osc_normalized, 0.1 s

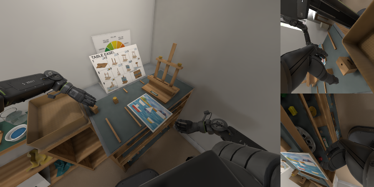R 317 -349 8, 65 76 4, 5 1 -100, 22, tips 13 22 105, 18 57 105, 3 57 106, -11 57 102, -23 59 92. L 579 135 114, 25 -40 -88, 85 52 0, 70, tips 13 2 104, 17 -81 106, 3 -81 105, -11 -81 102, -24 -81 89. Base. Head -20 45. Camera 129 -30 549, 66 -25 -71, -35 -94 0

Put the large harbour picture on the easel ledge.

[0.043, 0.033, 0.007, -0.009, 0.017, 0.014, 0.46, 0.000, 0.000, 0.000, 0.000, 0.000, 0.000, 0.000, 0.000, 0.000, 0.000, 0.000, 0.000, 0.000, 0.000, 0.000, 0.000, 0.000, 0.000, 0.000, 0.000, 0.000, -0.74, 0.000, 0.000, 0.000, 0.000, 0.000, 0.000, 0.000, 0.000, 0.000, 0.000, 0.000, 0.000, 0.000, 0.000, 0.000, 0.000, 0.000, 0.000, 0.000, 0.000]
